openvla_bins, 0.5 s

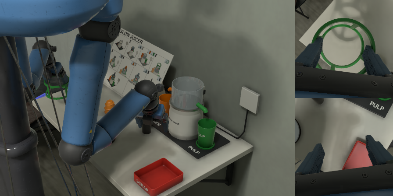R 22 103 1608, 12 56 82, 96 15 -25, 88. L -420 -75 2011, 12 60 79, 94 17 -28, 85. Base. Camera 1108, 0 -85 -52

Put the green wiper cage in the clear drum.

128 128 128 128 128 128 239 195 108 87 128 168 151 240 128 128 128
